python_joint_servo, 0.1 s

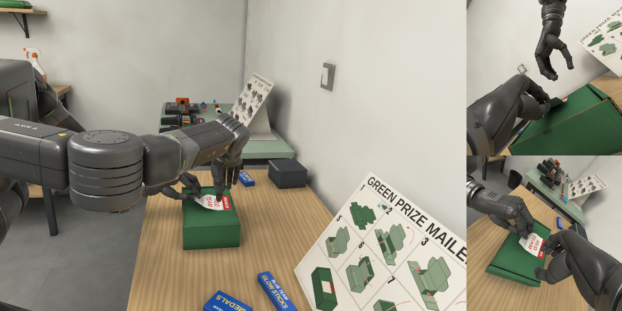R joints 89 36 -91 81 112 -55 -41, 537 -88 929, 0 3 -100, 21 98 3, 40, tips 15 19 124, 21 74 125, 4 74 125, -13 75 122, -28 77 109. L joints 35 18 -76 107 -56 -75 84, 487 -16 885, 82 -4 -57, -57 3 -82, 0, tips 15 -41 123, 22 -50 125, 4 -53 125, -12 -46 120, -27 -49 109. Torso joints 281. Base. Camera 354 -852 1325, 26 90 -35, 97 -26 4
right.servo_j([1.555, 0.626, -1.586, 1.414, 1.957, -0.961, -0.721])
right.gripper.move(0.040)
right.move_thumb(0.015, 0.019, 0.124)
right.move_index(0.021, 0.074, 0.125)
right.move_middle(0.004, 0.074, 0.125)
right.move_ring(-0.013, 0.075, 0.122)
right.move_little(-0.028, 0.077, 0.109)
left.servo_j([0.605, 0.312, -1.331, 1.868, -0.970, -1.317, 1.457])
left.gripper.move(0.000)
left.move_thumb(0.015, -0.041, 0.123)
left.move_index(0.022, -0.050, 0.125)
left.move_middle(0.004, -0.053, 0.125)
left.move_ring(-0.012, -0.046, 0.120)
left.move_little(-0.027, -0.049, 0.109)
torso.move(0.281)
base.move(0.000, 0.000, 0.000)

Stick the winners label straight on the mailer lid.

right.servo_j([1.542, 0.458, -1.602, 1.258, 1.979, -0.995, -0.802])
right.move_index(0.021, 0.073, 0.125)
right.move_little(-0.027, 0.077, 0.109)
left.servo_j([0.592, 0.315, -1.338, 1.848, -0.986, -1.310, 1.482])
left.move_thumb(0.016, -0.058, 0.116)
left.move_index(0.019, -0.039, 0.120)
left.move_middle(0.005, -0.046, 0.122)
torso.move(0.282)
